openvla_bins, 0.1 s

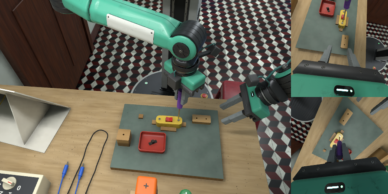R 106 3 697, 4 64 77, 62 59 -52, 16. L 248 51 726, -63 44 64, 12 -76 64, 46. Camera 700, -4 -64 -77

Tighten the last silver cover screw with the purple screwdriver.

128 128 128 128 128 128 1 128 128 128 128 128 128 108
